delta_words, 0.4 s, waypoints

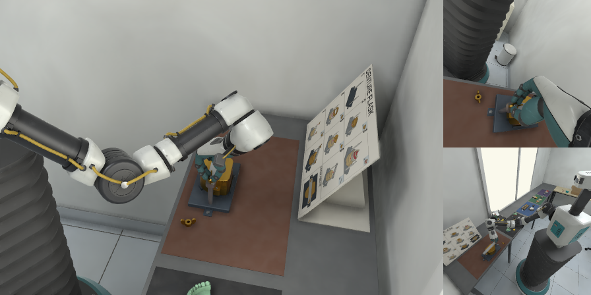R 3 877 878, 0 100 0, -80 0 59, 7, tips 15 36 122, 23 57 123, 6 61 124, -10 40 64, -21 39 58. Base. Camera 999, 2 66 75, 100 -4 0

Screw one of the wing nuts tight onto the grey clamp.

R left 2 away 1 cw 21 close 7t502506499i500500500m500496499r500500497l501501498 B500500500
